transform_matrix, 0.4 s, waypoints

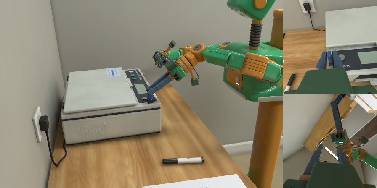R 452 5 258, 20 95 22, -79 29 -53, 36. L 538 125 183, 83 1 -56, 0 -100 -1, 16. Camera 734 1009 571, -16 -90 -40, -98 20 -4
right matrix: 0.573 -0.795 0.199 0.452 0.070 0.290 0.955 0.005 -0.816 -0.533 0.222 0.258; gripper: 0.036
left matrix: 0.562 0.003 0.827 0.538 -0.008 -1.000 0.008 0.125 0.827 -0.011 -0.562 0.183; gripper: 0.016

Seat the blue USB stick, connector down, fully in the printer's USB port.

right matrix: 0.573 -0.795 0.199 0.452 0.069 0.289 0.955 0.006 -0.817 -0.534 0.221 0.258
left matrix: 0.568 0.003 0.823 0.514 -0.007 -1.000 0.008 0.123 0.823 -0.010 -0.568 0.208; gripper: 0.032
